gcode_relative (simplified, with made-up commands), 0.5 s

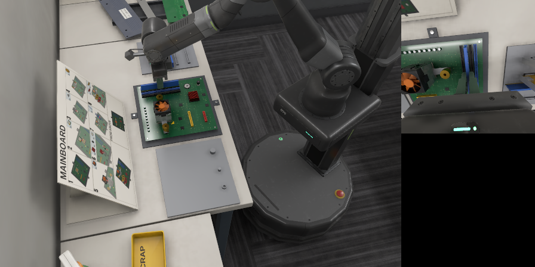R 499 -379 898, 0 0 -100, -43 -90 0, 5. Base. Camera 948 420 1882, -36 -45 -82, -79 61 1

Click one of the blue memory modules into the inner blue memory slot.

G91 G1 X-0.2 Y0.6 Z-5.0 A0.0 B0.0 C0.0 S0.0
